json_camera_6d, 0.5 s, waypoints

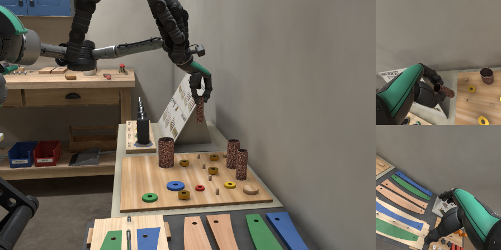R -72 -85 410, -1 96 27, 99 -2 12, 96, tips 15 -12 123, 21 106 124, 4 106 125, -13 107 122, -28 104 102. L 42 -87 1186, 1 96 29, -73 20 -65, 18, tips 16 -30 124, 23 -62 126, 6 -64 125, -10 -42 56, -22 -42 51. Base. Camera 445, 1 -96 -27
{"right": {"position": [-0.072, -0.085, 0.410], "rotation": [-0.121, -0.272, 0.955, 0.993, -0.021, 0.119], "gripper": 0.096, "thumb": [0.015, -0.012, 0.123], "index": [0.021, 0.106, 0.124], "middle": [0.004, 0.106, 0.125], "ring": [-0.013, 0.107, 0.122], "little": [-0.028, 0.104, 0.102]}, "left": {"position": [0.042, -0.087, 1.186], "rotation": [0.681, 0.207, -0.702, -0.732, 0.202, -0.650], "gripper": 0.018, "thumb": [0.016, -0.030, 0.124], "index": [0.023, -0.062, 0.126], "middle": [0.006, -0.064, 0.125], "ring": [-0.010, -0.042, 0.056], "little": [-0.022, -0.042, 0.051]}, "base": [0.000, 0.000, 0.000]}

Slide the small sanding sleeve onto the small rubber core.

{"right": {"position": [-0.073, -0.085, 0.410], "rotation": [-0.120, -0.272, 0.955, 0.993, -0.021, 0.119], "gripper": 0.096, "thumb": [0.015, -0.012, 0.123], "index": [0.021, 0.106, 0.124], "middle": [0.004, 0.106, 0.125], "ring": [-0.013, 0.107, 0.122], "little": [-0.028, 0.104, 0.102]}, "left": {"position": [-0.053, -0.114, 1.261], "rotation": [0.768, 0.187, -0.612, -0.640, 0.211, -0.739], "gripper": 0.003, "thumb": [0.017, -0.042, 0.121], "index": [0.023, -0.057, 0.124], "middle": [0.006, -0.059, 0.123], "ring": [-0.010, -0.041, 0.057], "little": [-0.021, -0.041, 0.052]}, "base": [0.000, -0.001, 0.000]}
